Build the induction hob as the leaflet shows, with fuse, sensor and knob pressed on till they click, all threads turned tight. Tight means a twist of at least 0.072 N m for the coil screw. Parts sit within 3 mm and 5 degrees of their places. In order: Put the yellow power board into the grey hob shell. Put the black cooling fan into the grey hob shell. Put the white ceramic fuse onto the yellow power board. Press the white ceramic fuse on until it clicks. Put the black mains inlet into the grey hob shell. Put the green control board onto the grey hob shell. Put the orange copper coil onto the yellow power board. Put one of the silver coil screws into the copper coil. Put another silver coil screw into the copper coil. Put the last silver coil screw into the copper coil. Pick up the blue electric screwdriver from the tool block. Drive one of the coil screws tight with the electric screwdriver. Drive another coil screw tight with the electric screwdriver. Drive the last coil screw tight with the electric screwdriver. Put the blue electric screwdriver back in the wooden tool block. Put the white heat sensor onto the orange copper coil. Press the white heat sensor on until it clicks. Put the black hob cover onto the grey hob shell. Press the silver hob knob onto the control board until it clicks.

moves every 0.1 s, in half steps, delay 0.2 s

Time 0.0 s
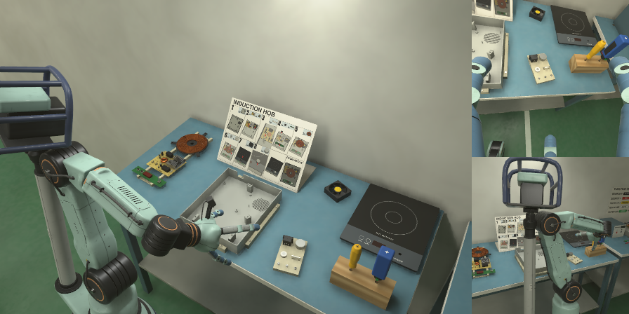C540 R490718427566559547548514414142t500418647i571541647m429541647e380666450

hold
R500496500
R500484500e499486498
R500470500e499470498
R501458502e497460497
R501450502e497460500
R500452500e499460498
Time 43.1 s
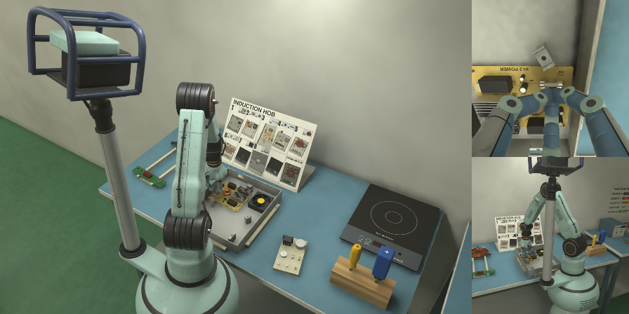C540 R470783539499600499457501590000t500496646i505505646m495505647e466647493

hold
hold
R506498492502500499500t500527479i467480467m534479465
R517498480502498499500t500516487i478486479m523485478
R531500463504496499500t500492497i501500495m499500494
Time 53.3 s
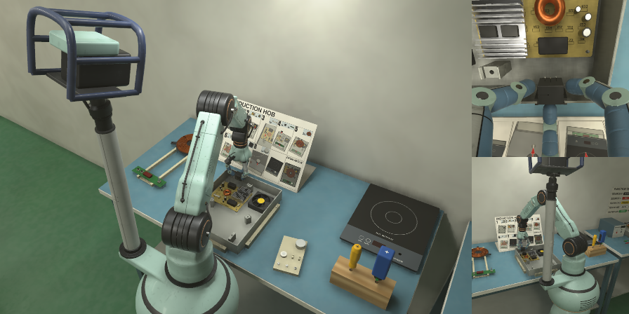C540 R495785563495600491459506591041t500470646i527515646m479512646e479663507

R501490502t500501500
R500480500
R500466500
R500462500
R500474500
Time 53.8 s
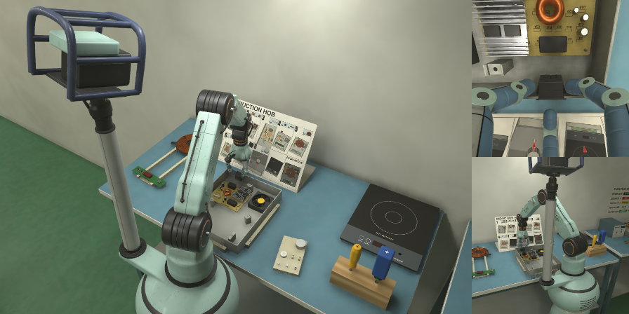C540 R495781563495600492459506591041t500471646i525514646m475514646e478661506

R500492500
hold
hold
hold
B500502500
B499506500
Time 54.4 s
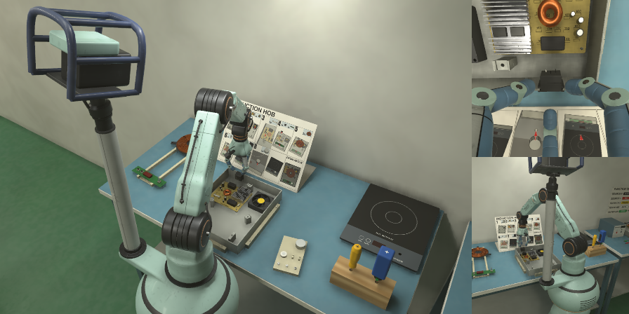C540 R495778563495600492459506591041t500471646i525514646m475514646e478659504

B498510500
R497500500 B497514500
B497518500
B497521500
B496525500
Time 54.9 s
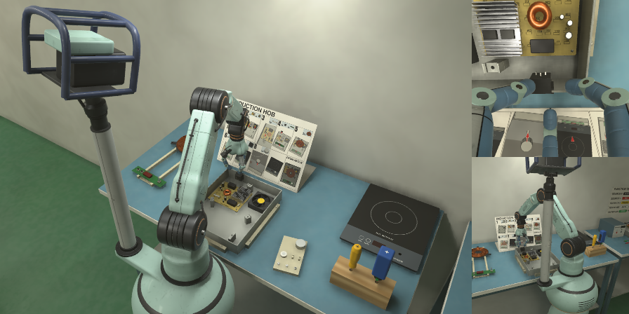C540 R490778565495599492459506591041t500471646i525514646m475514646e474659506

B495528500
B495530500
B494532500
B494534500
B494536500
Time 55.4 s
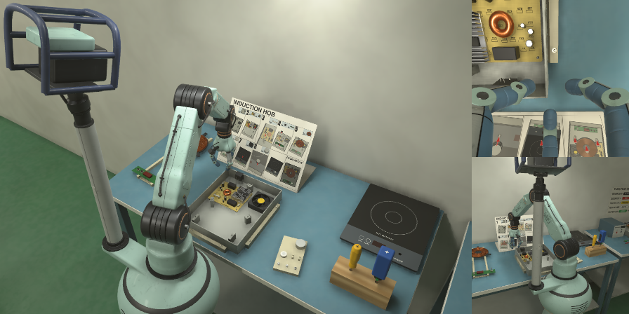C540 R475778572495600492459506591041t500471646i525514646m475514646e458659513

B494538500
B493539500
B493539500
B493538500
B494537500
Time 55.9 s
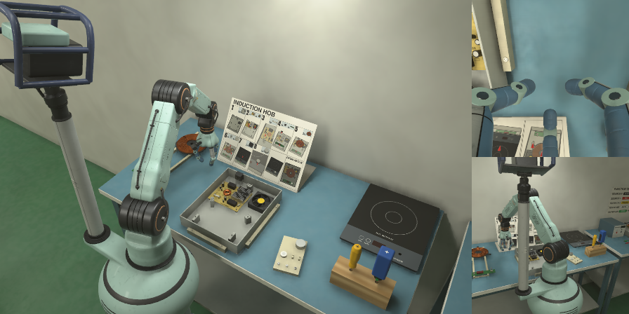C540 R456778581495600491459506591041t500471646i525514646m475514646e439659522

B494536499
B494535499
B494534500
B495531500
B495529500
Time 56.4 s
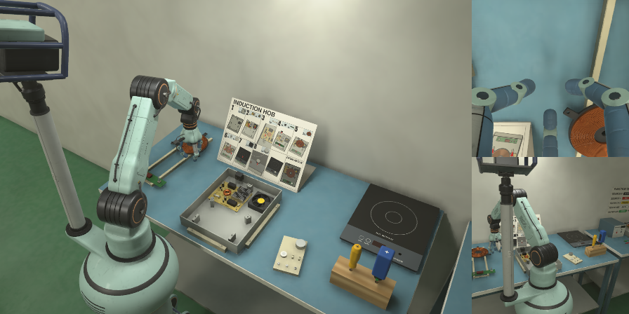C540 R440778588495600492459506591041t500471646i525514646m475514646e425659529

B496526500
B496522500
B497519500
B497515500
B498511500
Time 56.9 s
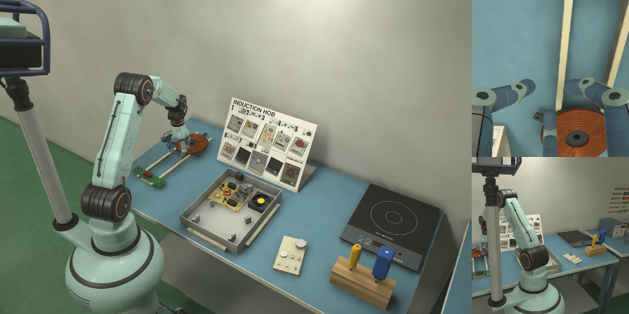C540 R426778595495600491459506591041t500471646i525514646m475514646e409659536

B499507500
hold
hold
hold
hold
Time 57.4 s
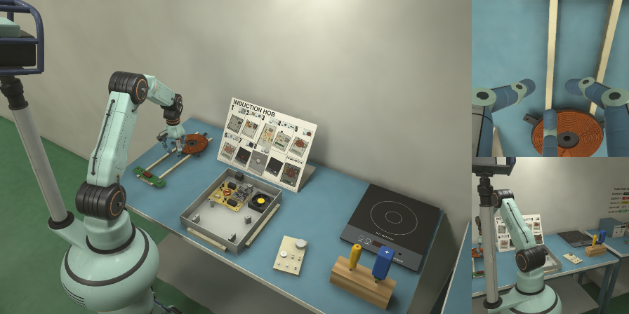C540 R423778596495600491459506591041t500471646i525514646m475514646e406659537

hold
R496500498504498499500t500503500i498499500m502499500
R492500494509496498500t500503499i497498499m504498499
R485498486515494495500t500502500i498499500m502499500
R475498480520490493500t500504499i495497498m506497498
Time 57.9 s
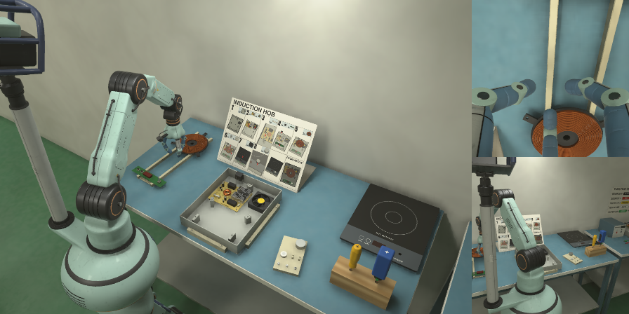C540 R422778596496600495458503590038t500473646i523513646m477513646e405658536

R462496472526484491500t500499501i501501501m499501501
R452496462529480491500t500499501i501501501
R437494451522474492500
R426494445510468494500
R425494446495466497500
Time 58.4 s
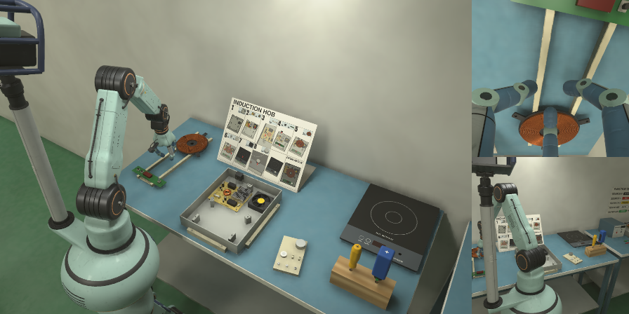C540 R413777589502599515446489583036t500473647i522513646m478513647e400649527

R431494451483468499500
R445496460477476501500
R460498471476482502500
R473498484481488503500
R485498492489494502500
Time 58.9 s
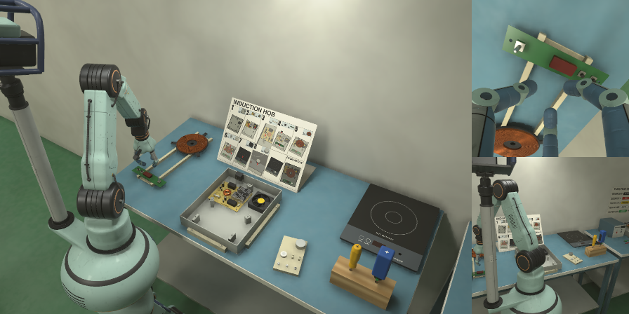C540 R395775576501600506425497566037t500473647i523513646m477513647e392642520

R493500495
R499500498497498500500
hold
R501500502500500500500
R500508500
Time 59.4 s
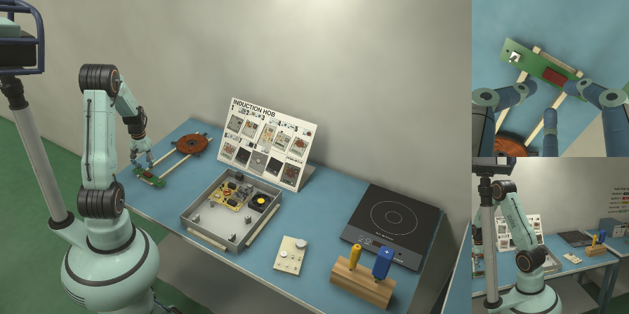C540 R392775574500600499422501562037t500473647i523513646m477513647e390643521

R502542499
R502574499
R502576499
R500556500
R499530498
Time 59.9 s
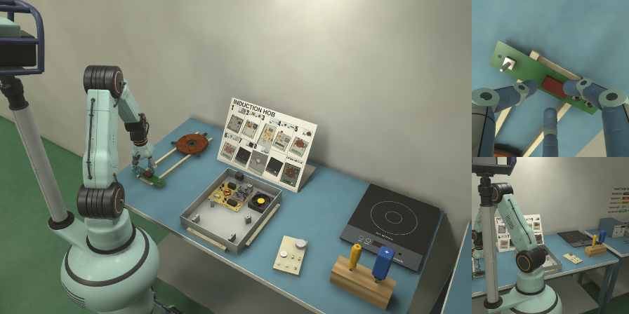C540 R393787574500600498422501562037t500473647i523513646m477513647e391649530

R500508500
hold
Rt500506500i496497500m505497500
hold
Rt500506500i496497500m501499499
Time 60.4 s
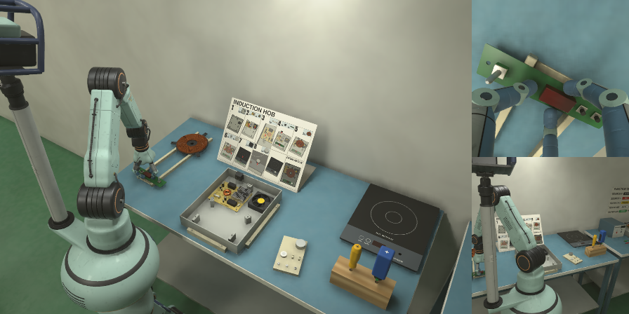C540 R393791573500600499422501563037t500474647i522513646m477514647e391652532

Rt500506500i496498500
Rt500505500i496498500
Rt500506500i499500500
R500502500t500503498i496498498m504498499
Rt500506497i492495496m509496497
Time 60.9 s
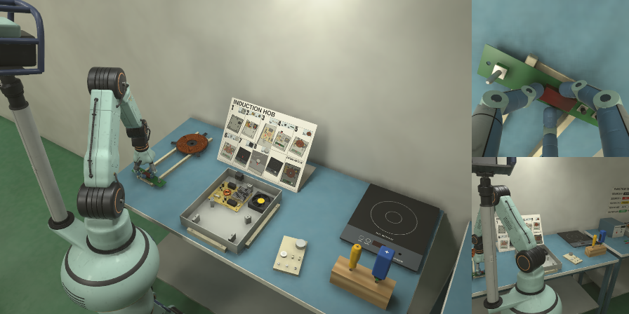C540 R393791573500600499422501562026t500483647i518511647m478512646e391651532

Rt500507496i487492494m513493495
Rt500508496
R500496500t500504498i494497497m506497498
R500484500
R500470500
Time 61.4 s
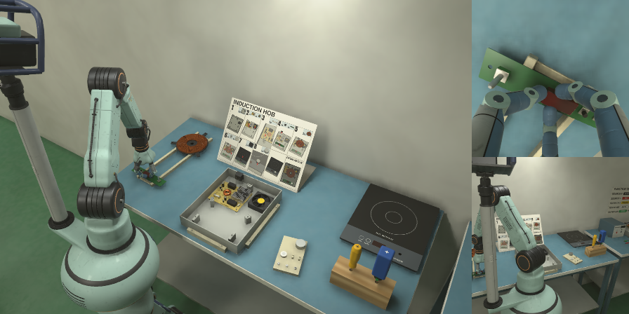C540 R393791573500600499422501562017t500487645i514507645m482509645e391651532

R500456500i494498497
R500450500
R500468500
R500490500
hold
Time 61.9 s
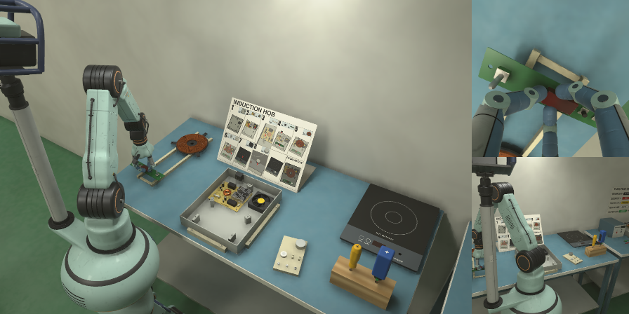C540 R393781573500600499422501562017t500487645i514508645m482510645e391646525

hold
R505492496
R509484489
R525482473
R543486455501498502500
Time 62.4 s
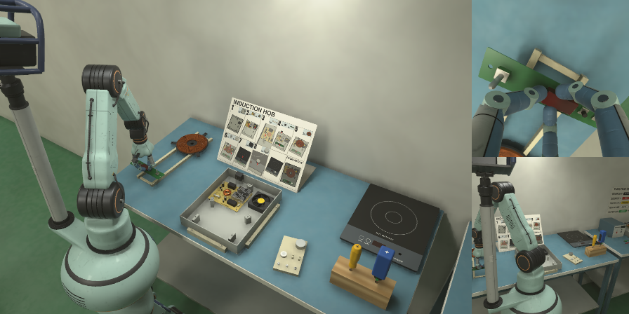C540 R393780573500600499422501562017t500487645i514508645m482510645e391646525

R560490441
R568494431500498500500
R569498427i493498497m507496496
R571500426500498500500t500505498i492497497m509496496
R572500425i490497496m510495496
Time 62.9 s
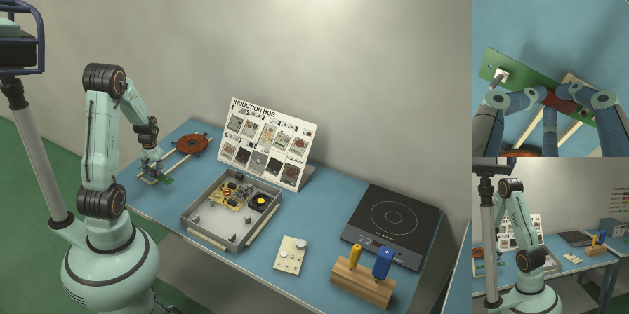C540 R408777556499600500421499561017t500487645i514508645m482510645e398639513

R571498426500498497500t500506497i490496495m510495495
R571500426500498497500
R571500426499498498500
R572500425499498498500
R574500426
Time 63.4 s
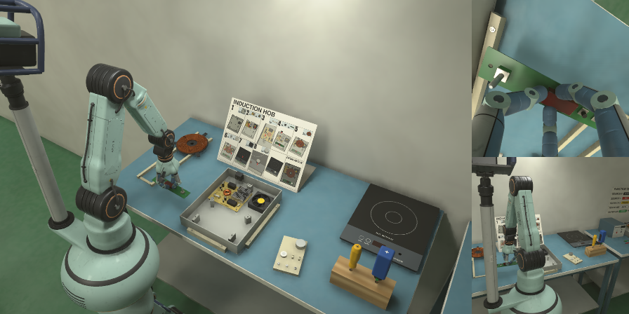C540 R427777536498600501420498560016t500487645i514508645m483509645e405636503

R574500426499498498500
R574500426500498500500
R571500426
R571500426499498498500
R572502427
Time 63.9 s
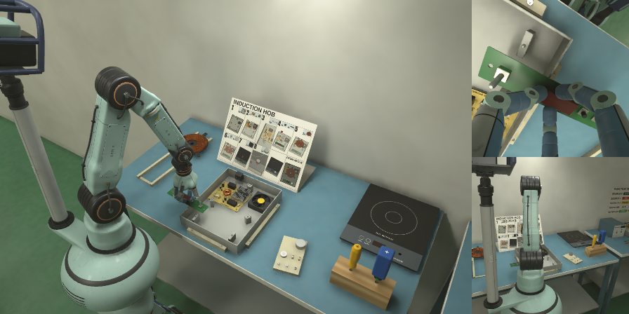C540 R444777518498600503419496559016t500487645i514508645m483509645e412636496

R571502429499498498500
R566504433
R558508439499498498500
R548516451
R538524462
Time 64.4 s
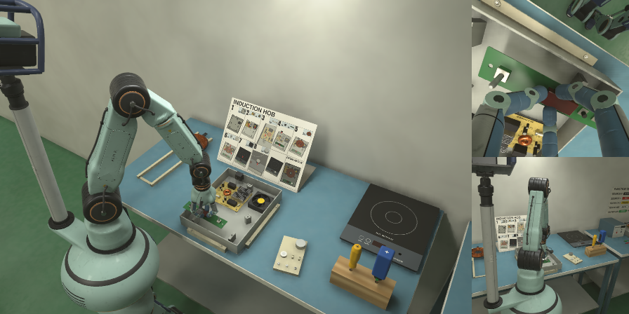C540 R462777499498600503418496557016t500487645i514508645m483509645e421638489

R521518479m511496495
R508506493t500504498i492497496m509497496
Rt500503499i493498497m508498497
Rt500502499m507498497
R501500502
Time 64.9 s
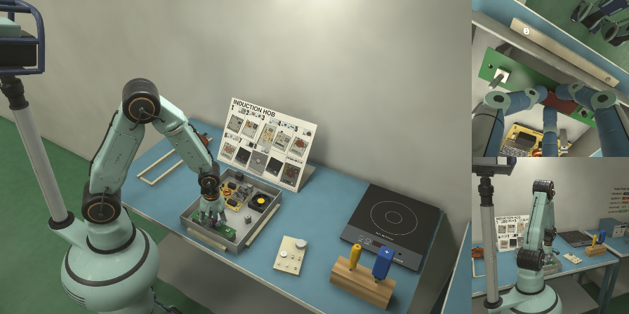C540 R468781492498600503418497557017t500487645i514508645m483510645e429641486

R503506500498498501500
R502512499
R500516500498498501500
R500514500i493498497
R500510500t500501500
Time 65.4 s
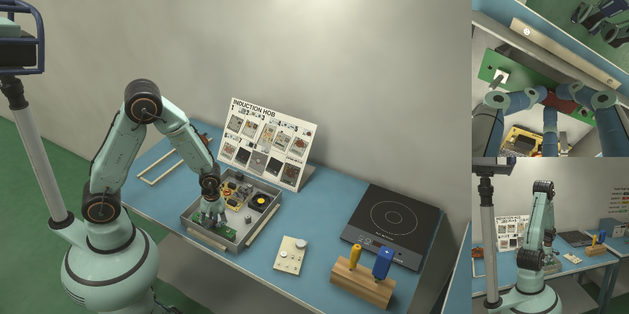C540 R468783492498600502417497556017t500487645i514508645m483510645e430642486

Rt500502500i492497496m509496496
Ri490496496m510495496
Rt500503499i489495495m511494495
R498508501
R498502501
R498496501m512495495
R500490500
R500486500t500500501i493498497m508498497
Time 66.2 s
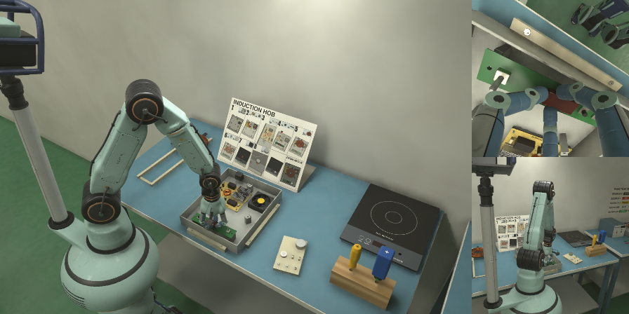C540 R468783492497600502417497556016t500488644i514509645m483510645e431642487

R500490500t500501500
hold
R500498500
hold
R500500500
R500508500503502497500
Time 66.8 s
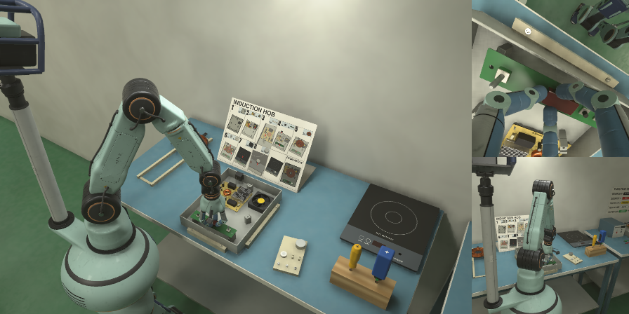C540 R468781492497600502417497556017t500487645i514508645m483510645e429641486

R502516499503502495500
R502518496
R500514497502500499500i492498497
R500512500i491496496m509495496
Rt500501500m510494495
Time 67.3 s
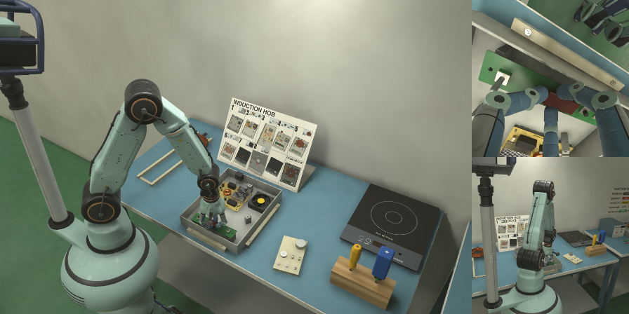C540 R469783492500600503418498557017t500488644i514509645m483511645e431642486

Rt500504498i491494496m509494496
hold
R500510500t500504498
R500504500i491494496m510495496
R500496500
